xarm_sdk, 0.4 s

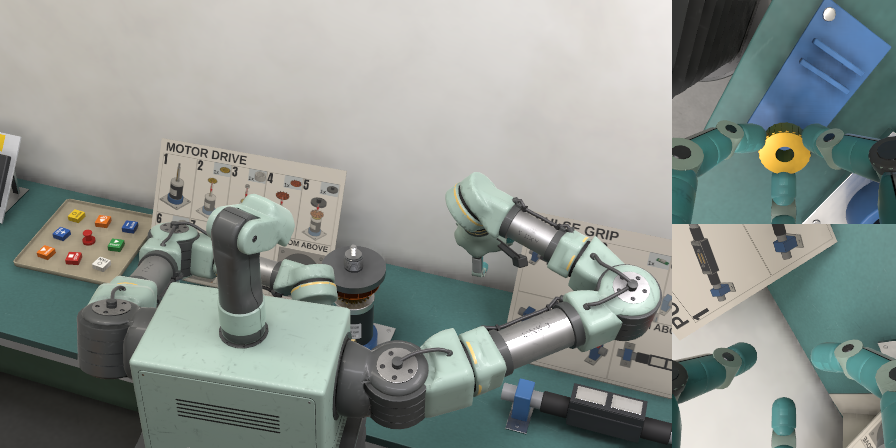R 493 -309 1099, 53 -10 -84, -30 91 -30, 43, tips 0 -29 147, 25 15 146, -25 14 147. L 347 -19 848, 0 0 -100, 58 82 0, 28, tips 0 22 146, 19 -11 146, -19 -11 146. Base. Camera -916 -350 2258, 76 17 -62, 22 -98 -1
right.set_servo_cartesian([492.8, -309.3, 1099.2, -160.3, 26.7, -152.6])
right.set_gripper_position(255)
right.move_thumb(0.0, -29.4, 146.5)
right.move_index(25.3, 14.8, 146.5)
right.move_middle(-25.2, 14.5, 146.6)
left.set_servo_cartesian([346.8, -19.3, 848.4, 179.8, 0.0, 144.8])
left.set_gripper_position(167)
left.move_thumb(0.0, 22.1, 146.0)
left.move_index(19.0, -11.2, 146.1)
left.move_middle(-18.7, -11.0, 145.7)
base.move(0.0, 0.0, 0.0)

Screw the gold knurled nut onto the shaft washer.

right.set_servo_cartesian([492.8, -309.3, 1099.3, -160.3, 26.7, -152.6])
right.set_gripper_position(258)
right.move_thumb(0.0, -28.8, 146.0)
right.move_index(25.6, 15.1, 146.6)
right.move_middle(-25.1, 14.3, 146.2)
left.set_servo_cartesian([340.3, -15.5, 965.5, 179.8, 0.1, 165.2])
left.set_gripper_position(73)
left.move_thumb(0.0, 13.1, 142.0)
left.move_index(6.7, -4.3, 140.0)
left.move_middle(-7.7, -3.9, 139.7)
base.move(0.1, -0.1, 0.0)
